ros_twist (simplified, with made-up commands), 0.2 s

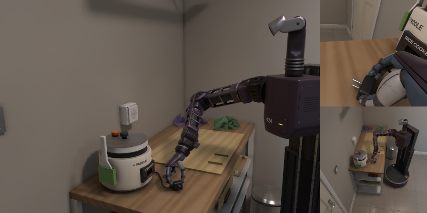R 477 -136 35, 0 45 -90, 100 0 1, 36, tips 13 15 105, 19 63 105, 6 63 105, -9 36 47, -18 35 43. Base. Camera 849 825 588, -30 -93 -22, -95 31 -3

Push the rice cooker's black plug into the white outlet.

twist: {linear: {x: -0.001, y: 0.005, z: -0.001}, angular: {x: 0.03, y: 0.01, z: 0.00}}
gripper: {position: 0.021}
thumb: {thumb_x: 0.000, thumb_y: 0.000, thumb_z: 0.000}
index: {index_x: 0.000, index_y: 0.000, index_z: 0.000}
middle: {middle_x: 0.000, middle_y: 0.000, middle_z: 0.000}
ring: {ring_x: 0.000, ring_y: 0.000, ring_z: 0.000}
little: {little_x: 0.000, little_y: 0.000, little_z: 0.000}
cmd_vel: {linear: {x: 0.000, y: 0.000}, angular: {z: 0.00}}
